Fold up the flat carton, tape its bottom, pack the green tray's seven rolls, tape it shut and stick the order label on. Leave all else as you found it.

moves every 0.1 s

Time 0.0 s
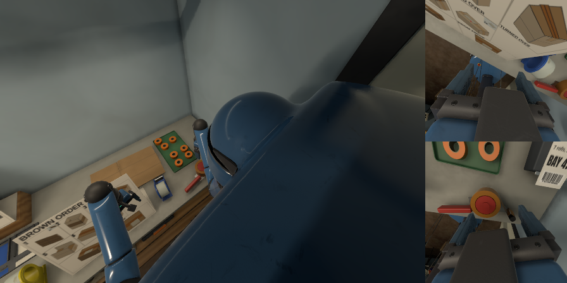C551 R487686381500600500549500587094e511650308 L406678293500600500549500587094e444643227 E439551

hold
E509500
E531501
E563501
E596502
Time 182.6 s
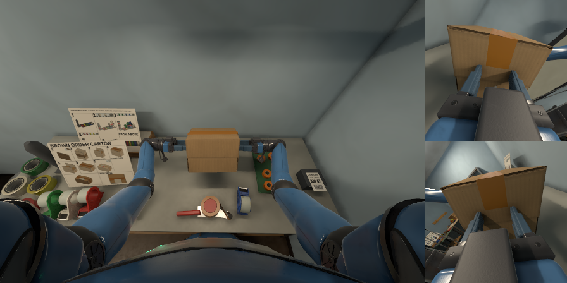C552 R537659368400501502502558582061e573636294 L470659368600500498498442418061e433634296 E500552

R495499499448499501500 L505500500448499501500
R495499498448499501500 L505500500448499501500
R495499498448499501500 L505501500448499501500
R495498499448500501500 L505501500448500501500
R495498500448500501500 L505501500448500501500
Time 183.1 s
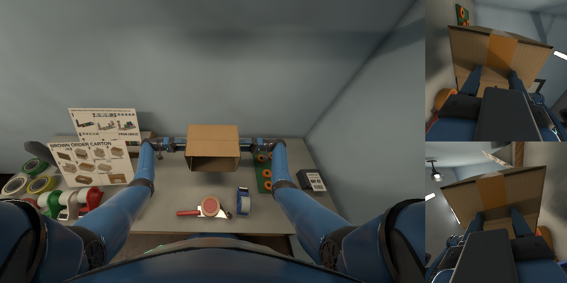C552 R537659368400501501501600497060e573636294 L470658368600499499499400503060e433635296 E500552

R495499500448500502500 L505501499448500501500
R495499500448500502500 L505501499448500501500
R495499500449500501500 L506501499448501501500
R495499500449501501500 L506501499448501501500
R495499500448501501500 L506501499448501501500
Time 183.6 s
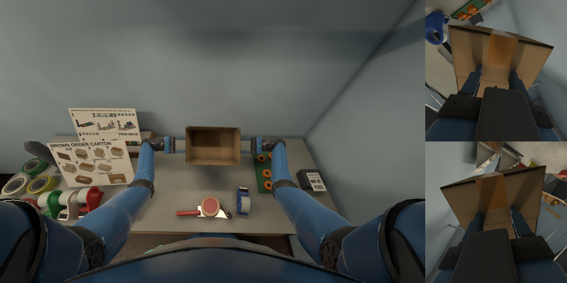C552 R537659368400501500500553415060e573635295 L470659369600500501499447584060e433635295 E500552

R495499500448501501500 L506501498448501500500
R495501500451501499500 L505502498451501501500
R496510501470502494500 L504511498470500507500
R497521501490502488500 L504521499490500513500
R497527500498501484500 L504527499498501516500
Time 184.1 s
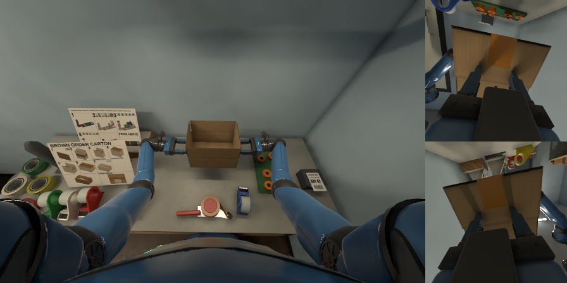C552 R537665368401512499501499400060e573635295 L470665369599512501499500600061e434636294 E500552

R497530500500501482500 L503529499500501517500
R497532500500501482500 L503531499500501518500
R497533501500501482500 L503533499500501518500
R497536501500501482500 L504536498500501518500
R497539500500501482500 L504539498500501518500
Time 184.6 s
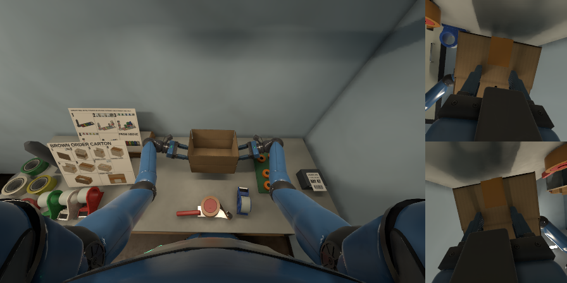C552 R538683368410544499500499400060e571636294 L469683369590544500499501600061e435637294 E500552

R497540500500501484500 L504541499500501516500
R497540500500501486500 L504541499501501514500
R496536500500501490500 L504537498500501510500
R496530500500501493500 L504531498500501507500
R496522501 L505523499
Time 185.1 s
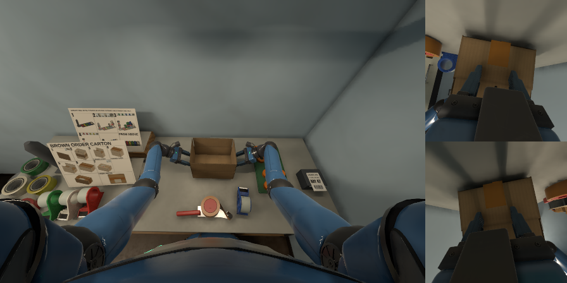C552 R539702368421561499500499400060e569635295 L468702368579561500500500600061e437635296 E500552

R496516501 L504516499
R501508500500501500500 L499508498
R507502500 L493502498
R513501500 L487500499
R514499500 L486499500500500501500
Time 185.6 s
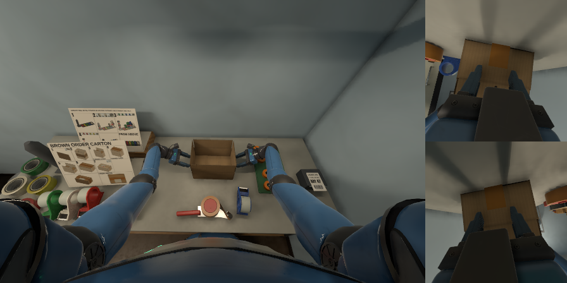C552 R543705368421561500500499400060e571633299 L464705368579561500500500600060e435632299 E500552

R509499500 L492499500
hold
hold
hold
R511488504500503498516 L491486502504499501500
R523476509499507496500 L482473504507497502500
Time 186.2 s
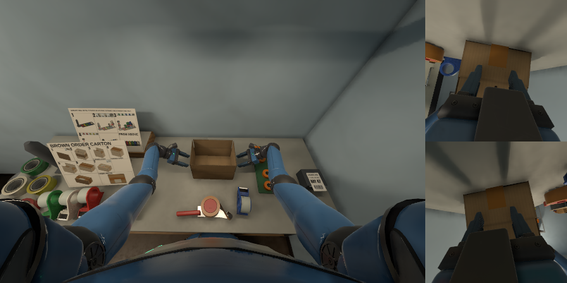C552 R546703368422562501498499400060e572633297 L462702369578562502499498600060e435634296 E500552

R530476511498510494500 L479471501510496503500
R533481513497512493500 L479474499513495504500
R535487514497513492500 L480478498514495505500
R535491515497514491500 L480481497515494505500
R536493514498514491500 L479482495515494505500
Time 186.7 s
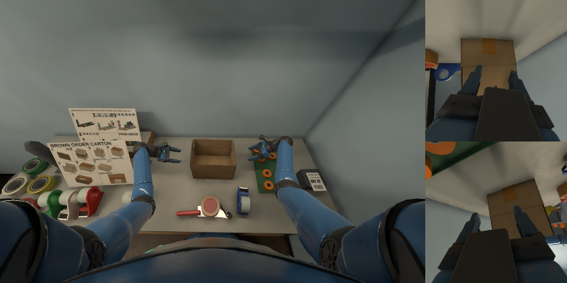C552 R564694376433573515475496403076e576635294 L450689369572565524491474596060e436644280 E500552

R537492513498514491500 L478482493515494505500
R539491512498514491500 L478481492515494506500
R539490510498514491500 L478481491514495506500
R540490510497514491500 L484487494510496503500
R539491510497514491500 L493495497505498501500
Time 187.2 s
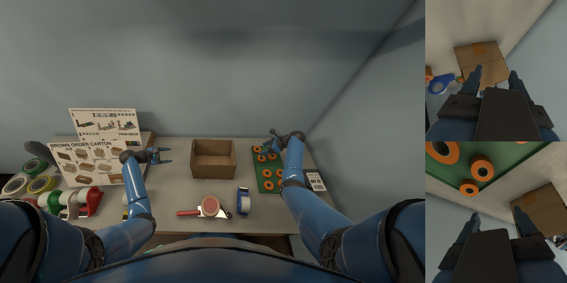C552 R586689383452584526449498414076e580633295 L439680365562563547486450585060e438649266 E500552

R527494507498510493500 L499500500
R511498503
hold
hold
hold
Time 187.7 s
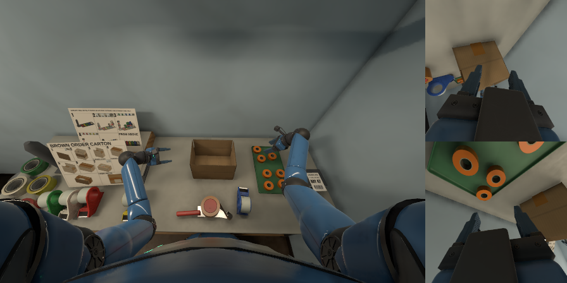C552 R593687384460587529442500419076e582632295 L439680365561562548486449585060e438650265 E500552

hold
R500501500 L500500500
R500506500e500507500 L500506500e500506501
R500514500e500516500 L500515500e500515501
R500522500e500521500 L500522500e500521500
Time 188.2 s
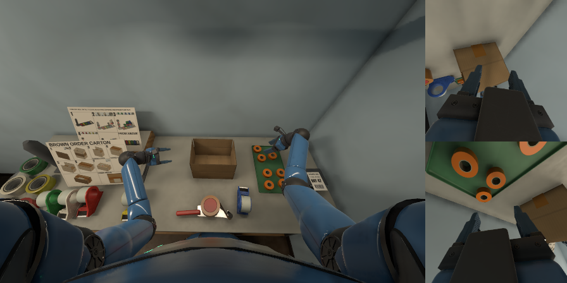C552 R593688384460587529442500419076e582632295 L439680365561562548486449585060e438650265 E500552

R500524500e500521500 L500524500e500521500
R500523500e500520500 L500524500e500520500
R500520500e500520500 L500520499e500520500
R500513500e500520500 L500513499e500520501
hold
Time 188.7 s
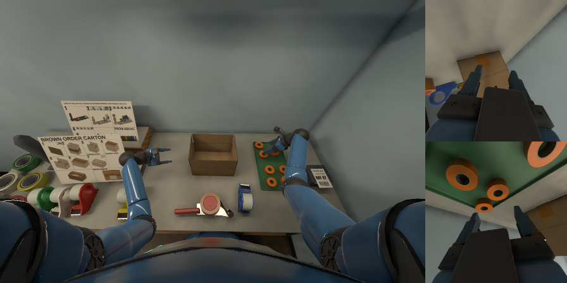C552 R593688384460587529442500419076e582632295 L439680365561562548486449585060e438650265 E500552

hold
L500499500
hold
hold
R501491497500498500500
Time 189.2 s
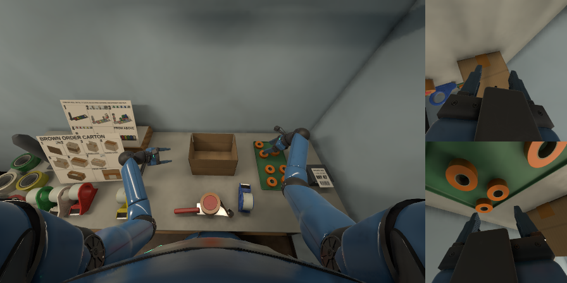C552 R593687384460587529442500419076e582632295 L439679365561562548486449585060e438650265 E500552

R501485494500496501500
R499497494500494501500
R498512496500494500500
R498512499500496500500
hold
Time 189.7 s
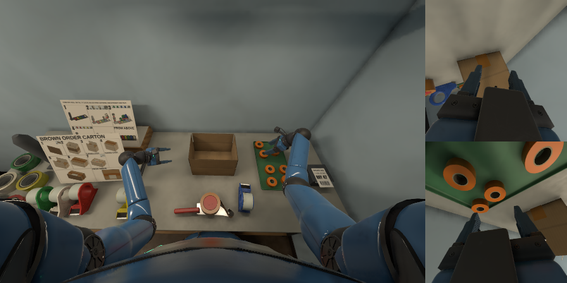C552 R592687382457587525449500414076e582632296 L439680365561562548486449585060e438650265 E500552

hold
hold
R498513500
R495525501
R495527501
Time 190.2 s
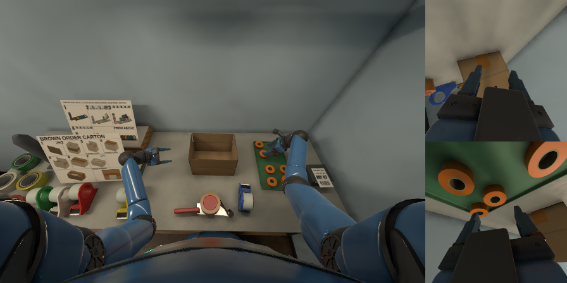C552 R591693383457587525450500414076e582631297 L439679365561562548486448585060e438650265 E500552

R496524501
R498520501
R499515500
R500509500
hold
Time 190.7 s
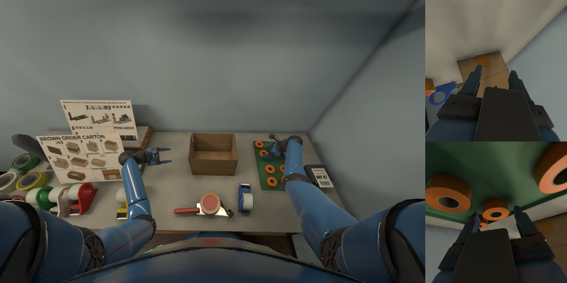C552 R590703383457587525450500414076e583629299 L439680365561562548486449585060e438650265 E500552

hold
R500499499500500500473
hold
hold
hold
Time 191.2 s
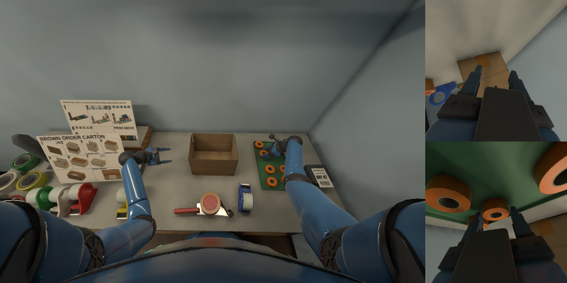C552 R590703383457587525450500414056e583629299 L439680365561562548486449585060e438650265 E500552

hold
hold
R499497501
R494480505502500501504
R488462508503500502500
R481455508503500502500
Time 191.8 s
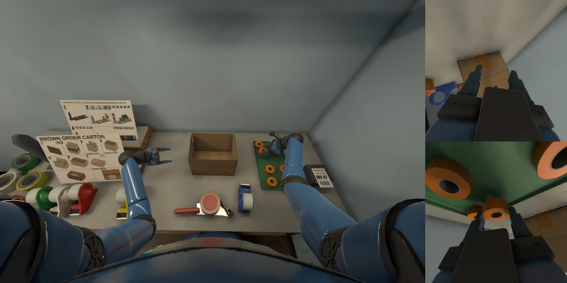C552 R587695385456585527450501414056e581631297 L439680365561563548486449585060e438650265 E500552

R475456508503500503500
R469458507504499504500
R466459505504499504500
R463463502504498505500
R461464499504498505500
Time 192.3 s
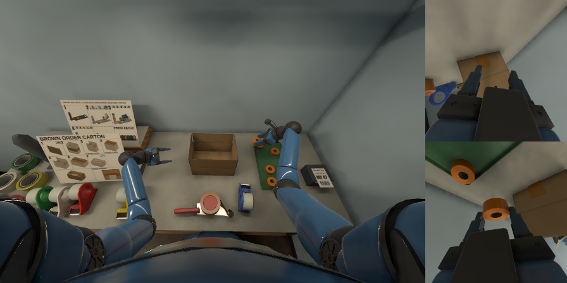C552 R571672388450580533450504413056e574636294 L439680365561562548486449585060e438650265 E500552

R460466495503497505500
R458468492503496505500
R457471489503495505500
R456474486502495505500
R455479483500494505500
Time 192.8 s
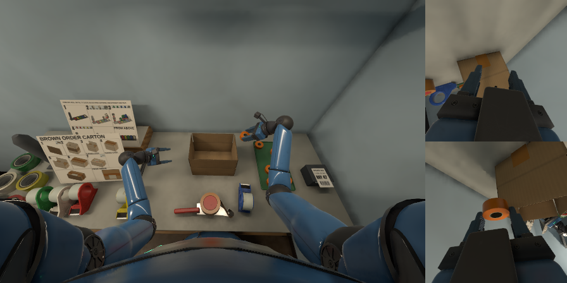C552 R550656384442575533455506411056e567639290 L439680365561562548486449585060e438650265 E500552

R458484482499493505500
R474491489
R492497496
hold
R501500500
